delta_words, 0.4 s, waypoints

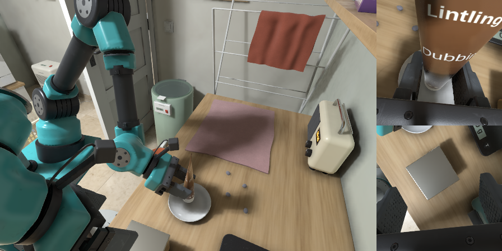R -124 317 149, 48 84 26, 71 -19 -68, 94. L 2 460 317, 86 46 -21, -23 0 -97, 40. Camera 540, 1 62 78, 100 -1 0

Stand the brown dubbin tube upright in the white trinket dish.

L right 3 down 16 near 4 tipaway 0 close 39
